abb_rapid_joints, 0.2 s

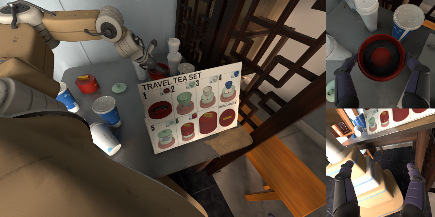R joints -19 55 -1 101 -64 37 120, 219 -240 779, 11 95 -27, 89 -22 -40, 126, tips 0 -74 146, 0 74 147. L joints 111 69 -106 116 -59 -22 -139, 494 402 922, 64 0 -77, 0 -100 0, 104, tips 0 62 147, 0 -59 147. Torso joints 424. Base. Camera 86 47 1287, 49 39 -78, 62 -78 0
T_ROB_R: MoveAbsJ [-18.8,55.0,-1.2,101.3,-64.3,37.1,119.7], vmax, fine, tool0;
T_ROB_R: g_MoveTo 126.1;
T_ROB_R: Set_thumb [0.0,-74.4,146.1];
T_ROB_R: Set_index [0.0,73.7,146.7];
T_ROB_L: MoveAbsJ [110.8,69.4,-106.4,116.0,-59.0,-22.2,-138.7], vmax, fine, tool0;
T_ROB_L: g_MoveTo 104.2;
T_ROB_L: Set_thumb [0.0,61.9,146.6];
T_ROB_L: Set_index [0.0,-58.8,146.8];
Set_torso [423.8];
Set_base [0.0,0.0,0.0];

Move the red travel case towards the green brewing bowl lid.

T_ROB_R: MoveAbsJ [-18.9,55.0,-1.1,101.4,-64.3,37.0,119.7], vmax, fine, tool0;
T_ROB_R: Set_index [0.0,73.6,146.8];
T_ROB_L: MoveAbsJ [110.8,69.5,-106.3,116.1,-59.0,-22.2,-138.6], vmax, fine, tool0;
T_ROB_L: g_MoveTo 89.2;
T_ROB_L: Set_thumb [0.0,36.7,147.6];
T_ROB_L: Set_index [0.0,-20.8,144.9];
Set_base [-1.6,1.6,1.0];
